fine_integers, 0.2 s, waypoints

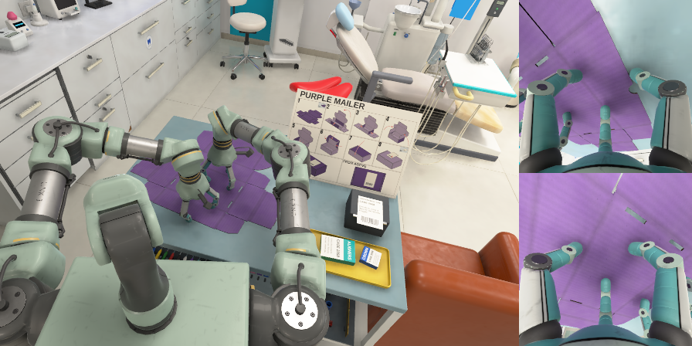R 613 -57 18, -1 1 -100, -91 41 1, 75, tips 0 -46 147, 40 23 147, -39 23 147. L 480 11 22, 12 -6 -99, -90 41 -13, 77, tips 0 48 148, 39 -23 147, -39 -23 147. Base. Camera -175 -110 809, 72 -7 -69, -1 -100 9
61291,-5700,1765,16989,-26391,-141,7533,0,-4598,14690,3957,2289,14676,-3904,2298,14690,47952,1072,2208,-16608,25782,-1752,7705,0,4839,14812,3930,-2311,14675,-3931,-2310,14675,0,0,0

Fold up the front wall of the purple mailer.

61303,-5790,-116,17033,-26426,-8,7752,0,-4483,14706,3951,2430,14959,-4205,2438,14917,49351,1155,2153,-16526,25658,-2019,7808,0,4958,14870,3956,-2337,14678,-3958,-2336,14678,0,0,0
